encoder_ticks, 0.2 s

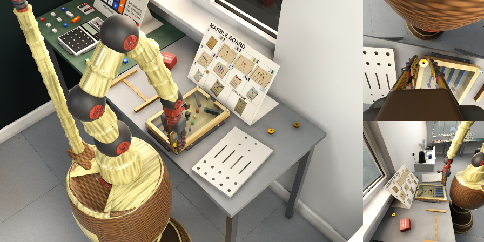R joints 4 -13 45 131 1 16 166, 294 -15 67, 0 0 -100, -16 99 0, 33. Torso joints 164. Camera -386 -840 1499, 42 48 -77, 71 -70 -5
2089,1902,2563,3540,2056,2232,3940,33,164

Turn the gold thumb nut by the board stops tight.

2089,1903,2564,3539,2054,2232,3908,38,164
